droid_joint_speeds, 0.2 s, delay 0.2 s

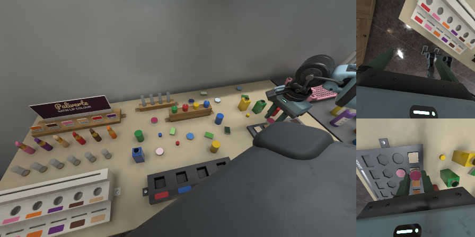R joints 119 111 -96 124 -93 83 -67, 287 -534 851, 2 1 -100, 98 -19 1, 30. L joints 25 101 19 135 -72 92 -132, 335 370 978, 0 0 -100, 0 -100 0, 110. Torso joints 363. Base. Head -32 50. Camera 195 -41 1260, 55 -34 -77, -53 -85 0

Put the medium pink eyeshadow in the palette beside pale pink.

[-0.08, 0.31, -0.05, -0.01, -0.06, -0.12, -0.07, 0.76, 0.00, 0.01, 0.01, -0.01, 0.02, 0.00, 0.00, 0.00, -0.005, 0.000, 0.000, 0.00, 0.00, 0.00]
